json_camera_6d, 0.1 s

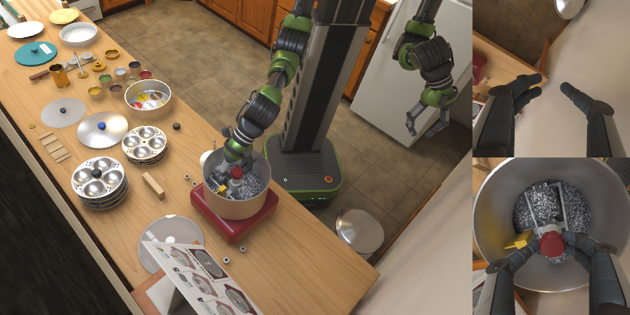R 0 45 1024, -5 61 79, 82 -44 38, 34, tips 0 -26 145, 12 25 147, -12 26 147. L 565 -80 1016, -14 83 53, 97 22 -8, 28, tips 0 23 146, 12 -23 147, -12 -22 146. Base. Camera 1064, 5 -61 -79
{"right": {"position": [0.000, 0.045, 1.024], "rotation": [-0.577, -0.663, 0.477, 0.815, -0.436, 0.381], "gripper": 0.034, "thumb": [0.000, -0.026, 0.145], "index": [0.012, 0.025, 0.147], "middle": [-0.012, 0.026, 0.147]}, "left": {"position": [0.565, -0.080, 1.016], "rotation": [0.186, -0.508, 0.841, 0.973, 0.215, -0.085], "gripper": 0.028, "thumb": [0.000, 0.023, 0.146], "index": [0.012, -0.023, 0.147], "middle": [-0.012, -0.022, 0.146]}, "base": [0.000, 0.000, 0.000]}

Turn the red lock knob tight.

{"right": {"position": [0.000, 0.045, 1.025], "rotation": [-0.039, -0.792, 0.609, 0.998, 0.001, 0.065], "gripper": 0.020, "thumb": [0.000, -0.018, 0.143], "index": [0.012, 0.019, 0.145], "middle": [-0.012, 0.019, 0.145]}, "left": {"position": [0.565, -0.079, 1.016], "rotation": [0.185, -0.508, 0.841, 0.973, 0.216, -0.084], "gripper": 0.028, "thumb": [0.000, 0.023, 0.146], "index": [0.012, -0.022, 0.147], "middle": [-0.012, -0.022, 0.146]}, "base": [0.000, 0.000, 0.000]}
